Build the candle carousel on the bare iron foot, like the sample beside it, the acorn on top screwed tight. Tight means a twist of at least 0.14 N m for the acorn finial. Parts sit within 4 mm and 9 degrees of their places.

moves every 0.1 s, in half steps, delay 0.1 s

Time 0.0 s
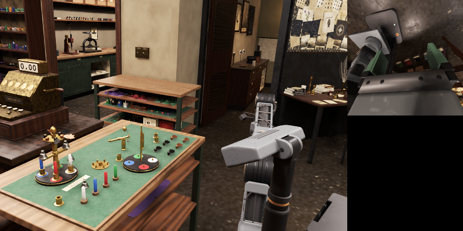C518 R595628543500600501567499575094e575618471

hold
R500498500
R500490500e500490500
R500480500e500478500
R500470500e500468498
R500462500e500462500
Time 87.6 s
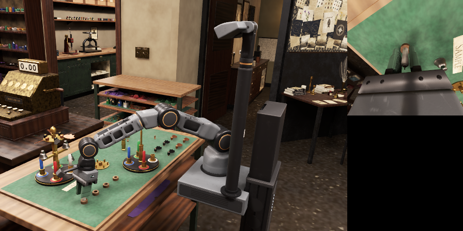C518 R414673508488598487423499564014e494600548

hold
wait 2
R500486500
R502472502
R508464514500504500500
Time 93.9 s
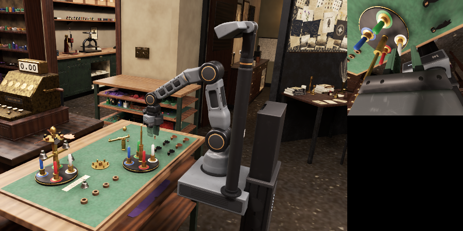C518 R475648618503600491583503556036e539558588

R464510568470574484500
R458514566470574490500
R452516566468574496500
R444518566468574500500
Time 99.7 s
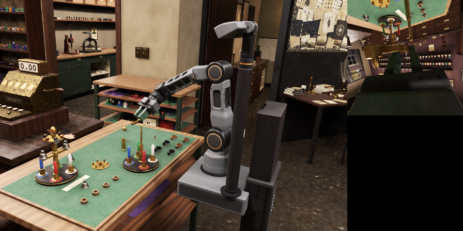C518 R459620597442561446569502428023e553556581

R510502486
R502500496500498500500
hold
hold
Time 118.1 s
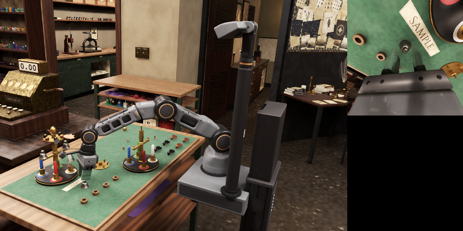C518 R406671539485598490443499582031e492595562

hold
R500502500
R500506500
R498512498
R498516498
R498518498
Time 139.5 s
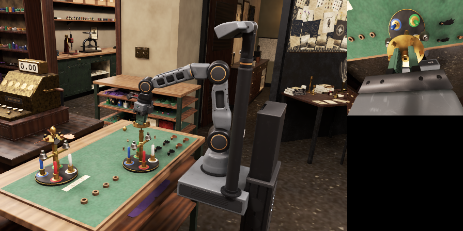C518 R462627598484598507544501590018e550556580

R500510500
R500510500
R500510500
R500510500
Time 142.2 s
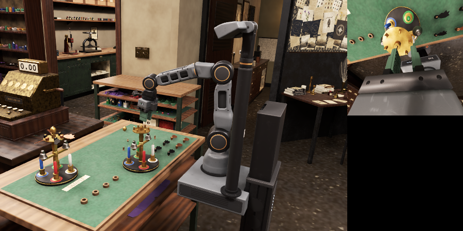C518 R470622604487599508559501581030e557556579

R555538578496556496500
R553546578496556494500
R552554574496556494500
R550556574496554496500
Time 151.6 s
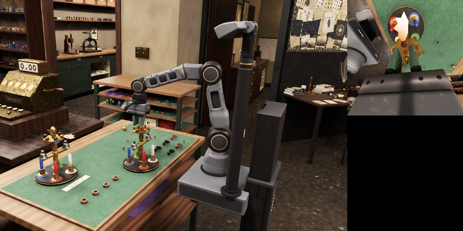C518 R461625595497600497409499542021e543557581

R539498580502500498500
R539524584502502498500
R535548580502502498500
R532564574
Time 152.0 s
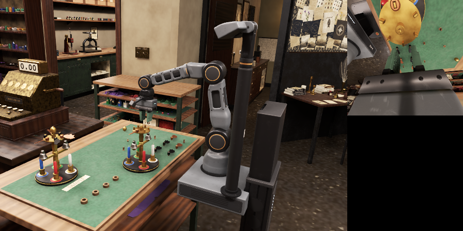C518 R469629612498600498410499543029e546557583

R526576566504500498500
R522582558
R518588550
R516592544502502500500
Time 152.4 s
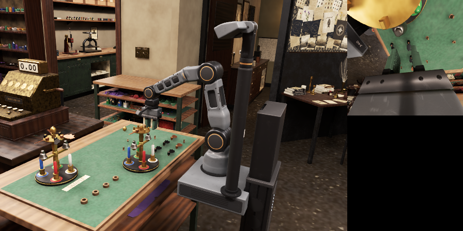C518 R474646625499600499410499543029e540558588

R514596540
R512594534
R508584528
R506568520
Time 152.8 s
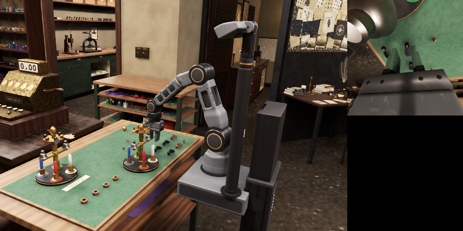C518 R477666633499600500410499544029e531563596

R504550514
R504534510
R502516504
R500504500
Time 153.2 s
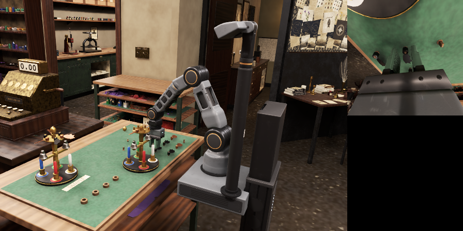C518 R477674635499600500410499544029e527565600

hold
hold
R498504500
R498510500
R500518500
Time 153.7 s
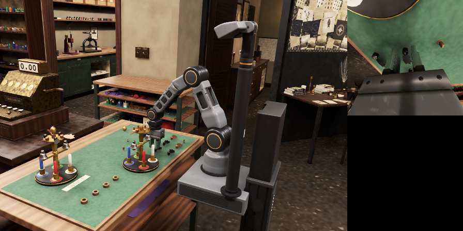C518 R477675635499600500410499544029e526566600

R500522500
R500520500
R500516500500500500472
R500510500
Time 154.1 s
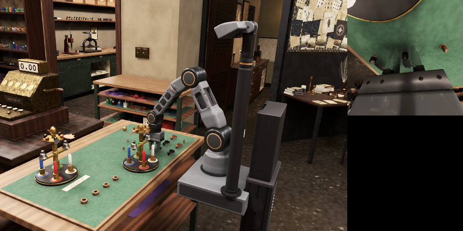C518 R477679635499600500410499544029e524567602

R500506500
hold
R500500500
hold
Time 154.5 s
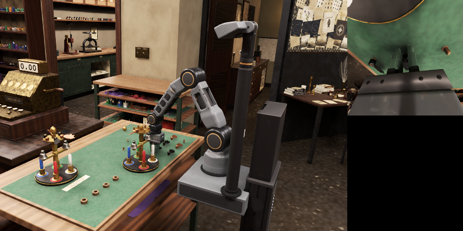C518 R477681635499600500410499544014e523568602

hold
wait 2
R498486500
R498470500
R496448498500500500500
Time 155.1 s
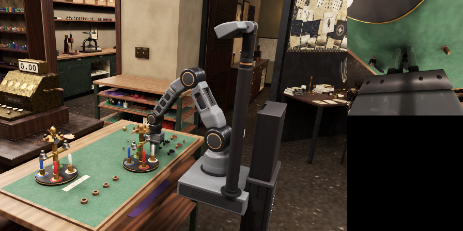C518 R477679635499600500410499544014e525566601

R494430496
R494412486
R492400476
R490398468502500498500
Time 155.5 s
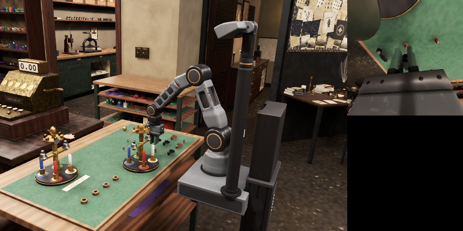C518 R476662633499600500410499544014e534561594

R488400462
R484404456
R482408450500498500500
R478416440502498498500
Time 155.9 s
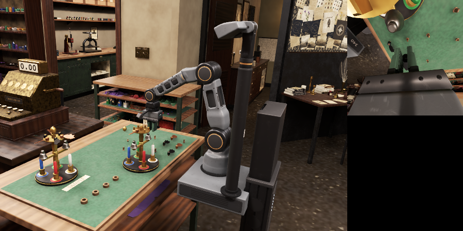C518 R473641624500600501410499544014e543557586

R476430432
R474456430502500498500
R474484438
R478500452
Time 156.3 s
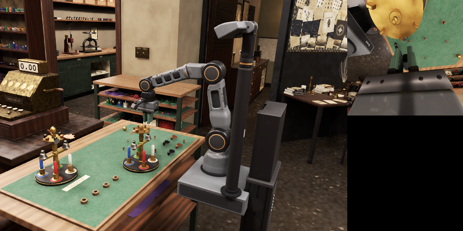C518 R468628609501600503410500543014e545557582

R484506468500498500500
R492504484
hold
hold
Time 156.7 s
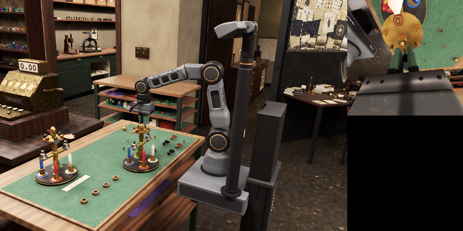C518 R465629603501600504409500542014e544557582

hold
R500502500500502500500
R500504500500506500500
R500506502500506498500
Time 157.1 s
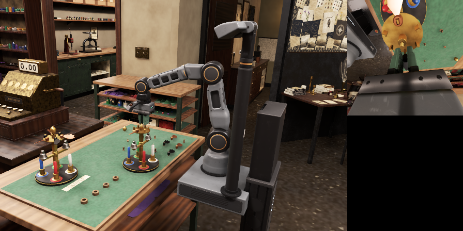C518 R465629603501600503410500544014e544557582

R502506502
R500508500
R500508500
R500510500
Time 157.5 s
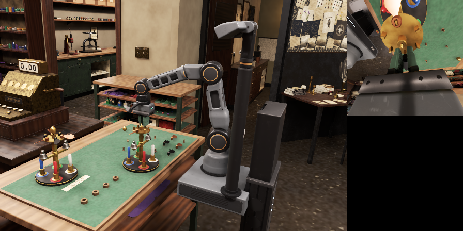C518 R465631603502600503411500545014e543557582

R500512500
R500512500500498500500
R500512500
R500510500500496500500
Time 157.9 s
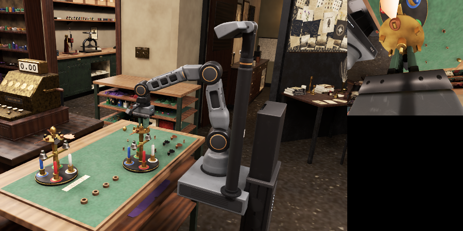C518 R465633603502600503410500545014e542557582

R500508500
R500504500500500500510
R500502500500500500507
hold
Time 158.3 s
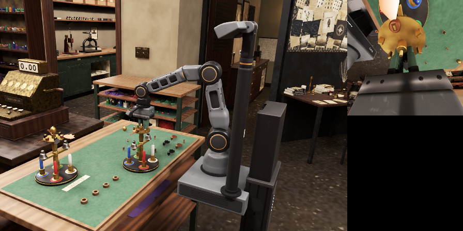C518 R465635603502600503410500543014e542557582

hold
hold
hold
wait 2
R498486500
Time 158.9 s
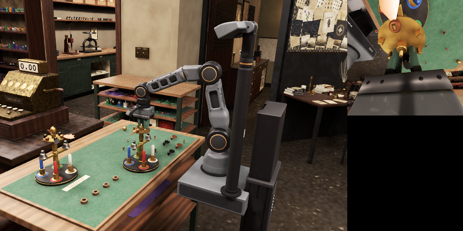C518 R465635603502600503410501543021e542557582

R496472498
R498458498
R504452504500500500508
R522456524
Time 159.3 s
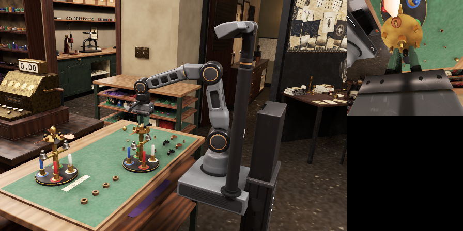C518 R465626603502600503410500543021e544557582

R544470544
R558492562498500502500
R564516570
R562538570498500502500
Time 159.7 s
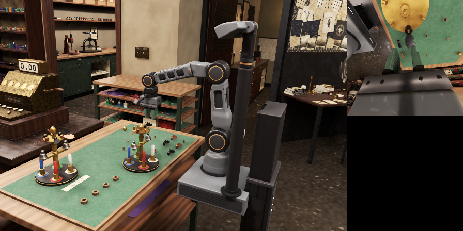C518 R477624616501600503410500543029e551556581

R556554564
R550566558
R544574554500498500500
R542582550
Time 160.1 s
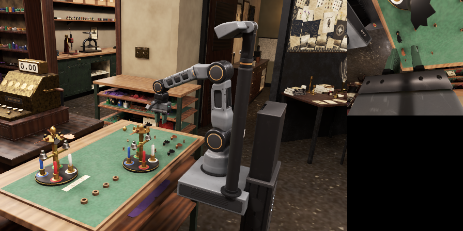C518 R488638628500600501410500543029e552556583

R540586548500500500500
R538586544
R538586542500500500500
R540584544
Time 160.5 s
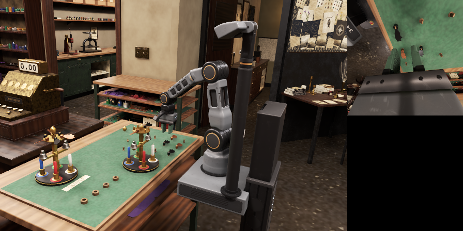C518 R496656638500600501410500543029e546557590

R542580544500500502500
R540568540
R538554534
R530538526
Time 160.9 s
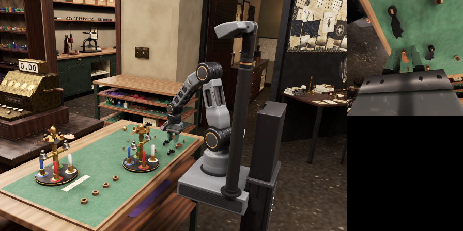C518 R505671647499600500410499543029e541560600

R520524518
R510512510
hold
hold
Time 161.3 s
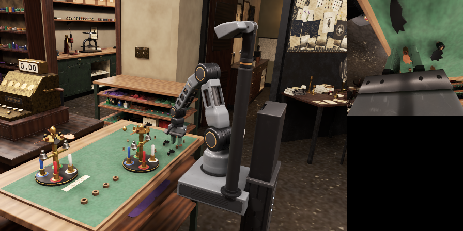C518 R508675650499600501410499543029e540562603

hold
R498504500
R498510500500502500500
R498516500
R500520500
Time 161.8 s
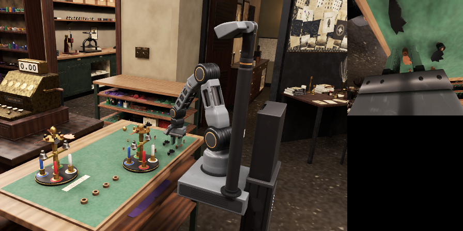C518 R508677650499600501410499543029e539562604

R500520500
R500516500500500500472
R500510500
R500506500
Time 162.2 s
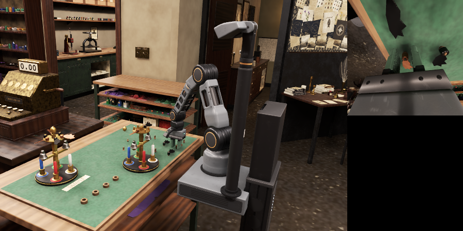C518 R508680650499600501410499543029e538564607

hold
hold
hold
hold
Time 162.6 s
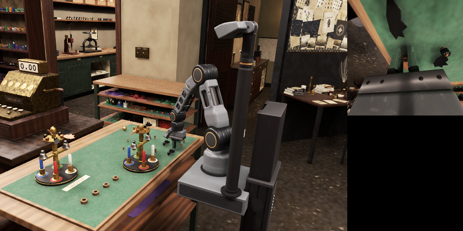C518 R508681650500600501410499543014e538564607

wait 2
R498486502
R496470502
R494450498500502500500
R490436492500506500500
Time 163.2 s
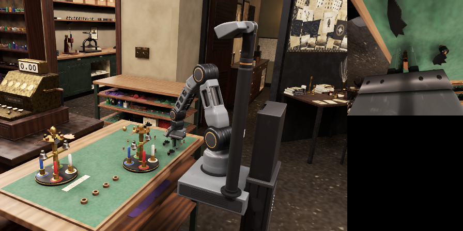C518 R508676650500600501410499544014e540562603

R484422476500514500500
R476412462500522500500
R468412452500526500500
R464416446500530500500
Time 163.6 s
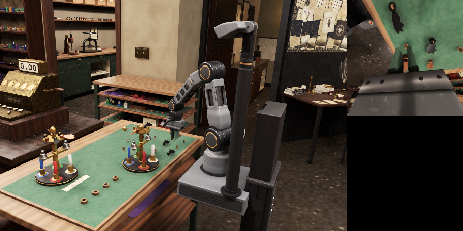C518 R503659643499600501416499554014e548557590

R462420442498534500500
R458424438498538498500
R454430434500540498500
R452436432500544500500
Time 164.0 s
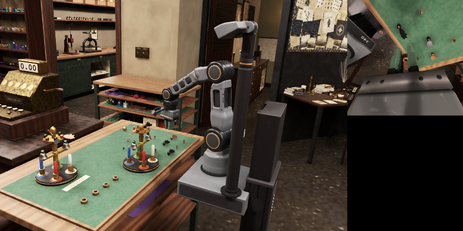C518 R495641630500600501433499575014e555556581

R450444428500546500500
R446452424498548500500
R441464420498550500500
R439476420500550500500
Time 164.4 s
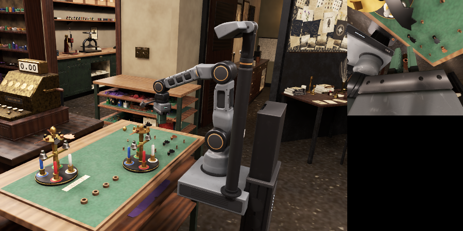C518 R483630614500600501463499593014e556556579

R444490428500542498500
R450502442498530500500
R460508460498518500500
R472508474
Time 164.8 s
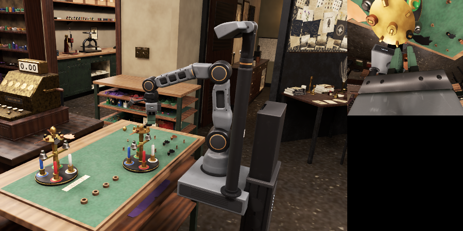C518 R472628600501600500490500599014e550556580

R486504488500504500500
R496502496
hold
hold
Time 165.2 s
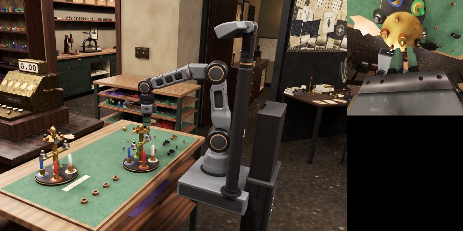C518 R470629598501600500493500600014e548556580

R500500502500498500500
R500502502498496498500
R498504502498494498500
R498506502
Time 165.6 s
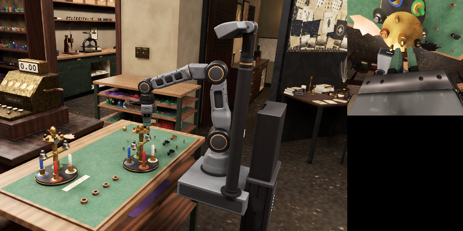C518 R469629598502600500491501600014e547556581

R500506500500498500500
R500508500
R500510500
R500512500
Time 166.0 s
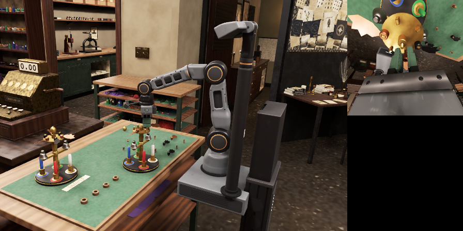C518 R469631598502600500489501599014e547556581

R500512500
R498512500500504500500
R500512500500506500500
R500510498500504500500
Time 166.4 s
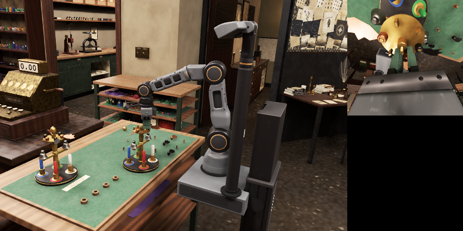C518 R469633598503600500491501600014e546556581

R500506498
R500502500500502500510
R500502500500502500507
hold
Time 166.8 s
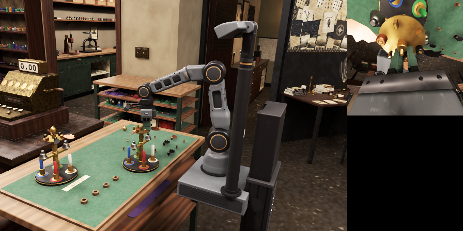C518 R469634598503600500493501600014e546556581

hold
hold
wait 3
R498488500
R498474500
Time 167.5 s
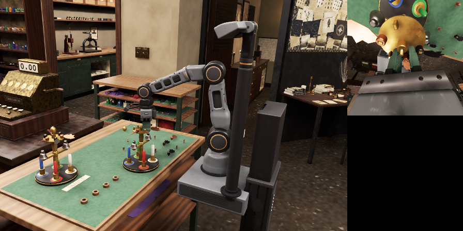C518 R469634598503600500493501600021e546556581

R500462502500498500500
R506456508500492500508
R526460526500474502500
R546472544500454502500
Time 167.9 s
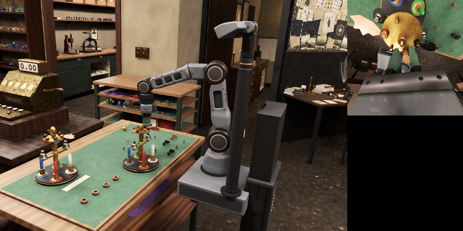C518 R470626599502600500487501599021e550556580

R558494554500440502500
R560518556500434502500
R556544554500434500500
R550562552500436500500
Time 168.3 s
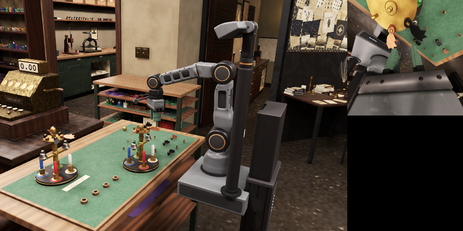C518 R483627611500600500446500584029e558556578

R542578544500446502500
R536586536500456502500
R528592530500464500500
R522594526500472500500
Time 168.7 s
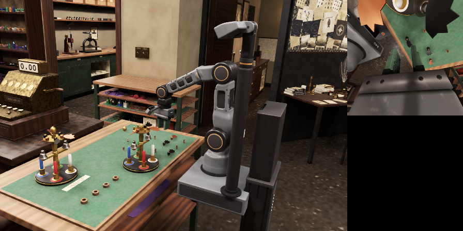C518 R491644620499600500418499557029e554556581

R518594522502480500500
R516594518502486500500
R512584514500492500500
R510570512500496500500
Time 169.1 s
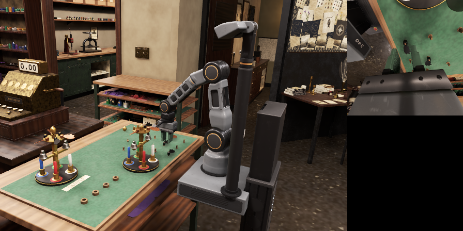C518 R495665624500600500411500545029e544557588

R506550508
R504534504
R502516502
hold
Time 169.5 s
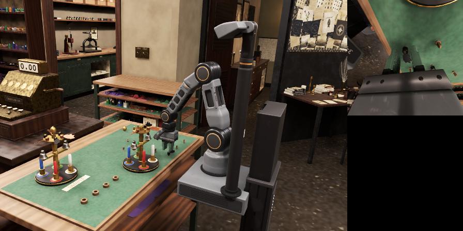C518 R496675626500600500410500544029e539559593

hold
R498504500
R498512500
R500518500
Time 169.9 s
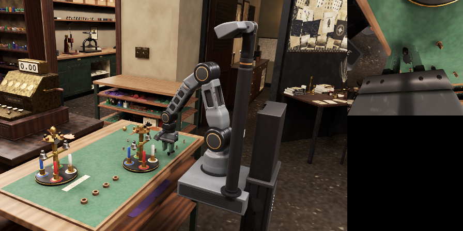C518 R496675626500600501410499544029e538560593

R502520500
R500518500
R500516500500500500472
R500512500
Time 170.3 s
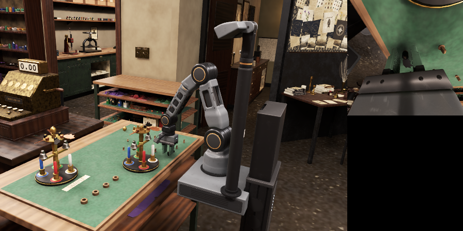C518 R496679626500600500410500544029e535561596

hold
R500502500
hold
hold
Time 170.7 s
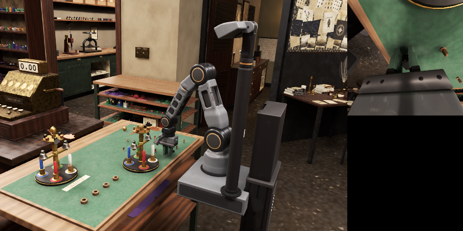C518 R497681626500600501410500544014e534561596

hold
hold
hold
R498486502
R498470502
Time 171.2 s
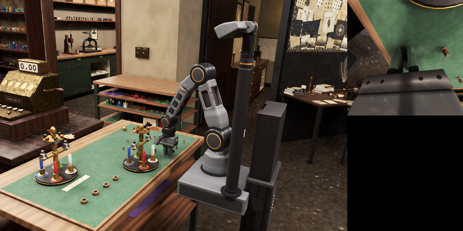C518 R497680626500600500410500544014e535561596

R496450500500504500500
R492434498500512500500
R486416492500526500500
R482404488500542500500
